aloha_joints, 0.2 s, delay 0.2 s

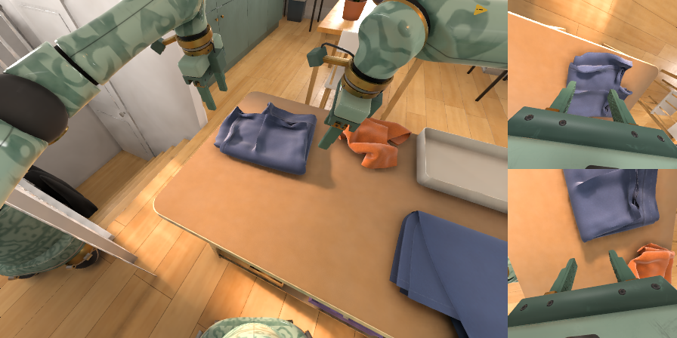R joints 118 43 -99 111 -113 93 -31, 513 -159 166, 17 11 -98, 93 -34 12, 60. L joints 97 17 -68 67 116 -118 -24, 641 94 170, 13 -14 -98, 92 -34 17, 59. Torso joints 237. Base. Head 0 53. Camera 185 0 462, 61 0 -80, 0 -100 0
[1.697, 0.297, -1.182, 1.169, 2.032, -2.054, -0.420, 0.54, 2.062, 0.754, -1.731, 1.934, -1.975, 1.627, -0.541, 0.54, 0.237, 0.000, 0.000, 0.000, 0.001, 0.919]

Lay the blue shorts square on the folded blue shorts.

[1.673, 0.312, -1.184, 1.209, 2.009, -2.034, -0.411, 0.54, 2.046, 0.730, -1.742, 1.927, -1.994, 1.622, -0.514, 0.54, 0.237, 0.000, 0.000, 0.000, 0.001, 0.918]
